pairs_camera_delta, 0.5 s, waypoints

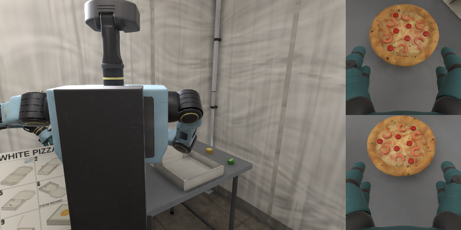R -373 185 1070, -71 68 17, 2 -23 97, 112, tips 19 -66 131, 19 66 131, -19 66 131, -19 -66 131. L -585 183 1068, 70 70 16, -1 23 -97, 112, tips 18 66 131, 19 -66 131, -19 -66 131, -19 66 131. Base. Camera 548, 1 -97 -23

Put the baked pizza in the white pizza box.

R: position x=-31 y=+54 z=+10 rotation rx=+0.4 ry=-0.1 rz=-0.2 grip=-1 index index_x=+0 index_y=-1 index_z=+0 middle middle_x=+0 middle_y=+0 middle_z=+0 ring ring_x=+0 ring_y=+0 ring_z=+0 | L: position x=+20 y=+58 z=+15 rotation rx=+0.0 ry=+0.6 rz=-0.3 thumb thumb_x=+0 thumb_y=+0 thumb_z=+0 middle middle_x=+0 middle_y=+0 middle_z=+0 ring ring_x=+0 ring_y=+0 ring_z=+0 | base forward=+0 left=+1 turn_left=+0.0
